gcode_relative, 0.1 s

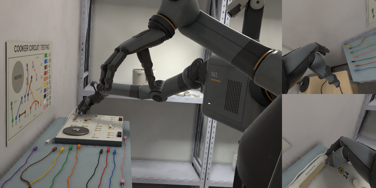R 486 -828 53, 63 21 -75, 14 -98 -16, 0, tips 15 36 123, 24 58 126, 6 45 63, -14 43 56. L 547 184 372, 0 0 -100, -100 0 0, 96, tips 17 13 122, 29 -106 123, 6 -107 125, -18 -107 121. Base. Camera 769 811 468, -37 -91 -17, -93 36 8

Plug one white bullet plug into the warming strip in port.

T1 M100 (thumb) -0.2 -1.9 0.2
T1 M100 (index) 0.1 1.6 0.3
